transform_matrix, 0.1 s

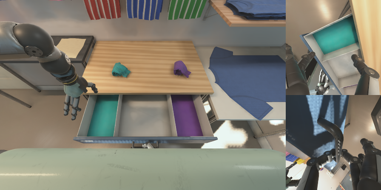R 207 -7 723, 63 52 -58, -67 -1 -74, 0, tips 0 1 140, 23 78 145, 0 10 146, -23 78 145. L 391 277 926, -1 1 -100, 89 -46 -1, 99, tips 0 59 145, 23 -103 129, 0 -57 147, -23 -103 129. Base. Head 0 57. Camera 123 1 1391, 54 0 -84, 0 -100 0
right matrix: 0.392 -0.674 0.627 0.207 -0.851 -0.007 0.525 -0.007 -0.349 -0.739 -0.576 0.723; gripper: 0.000; thumb: 0.000 0.001 0.140; index: 0.023 0.078 0.145; middle: 0.000 0.010 0.146; ring: -0.023 0.078 0.145
left matrix: 0.461 0.887 -0.011 0.391 0.887 -0.461 0.005 0.277 -0.001 -0.013 -1.000 0.926; gripper: 0.099; thumb: 0.000 0.059 0.145; index: 0.023 -0.103 0.129; middle: 0.000 -0.057 0.147; ring: -0.023 -0.103 0.129
base: 0.000 0.000 0.000
head: 0.001 1.002

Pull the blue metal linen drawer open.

right matrix: 0.392 -0.677 0.623 0.204 -0.850 -0.007 0.528 -0.006 -0.353 -0.736 -0.578 0.724; thumb: 0.000 -0.001 0.140; index: 0.023 0.092 0.137; middle: 0.000 -0.003 0.140; ring: -0.023 0.090 0.138
left matrix: 0.461 0.887 -0.012 0.391 0.887 -0.461 0.005 0.277 -0.001 -0.012 -1.000 0.926; thumb: 0.000 0.060 0.145
head: 0.001 1.000
